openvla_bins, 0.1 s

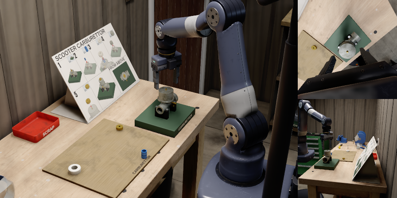R 67 -62 1812, 1 87 49, 84 -27 46, 79. Base. Camera 1017, 0 -87 -50

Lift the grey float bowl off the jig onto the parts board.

128 132 131 128 128 128 184 128 128 128
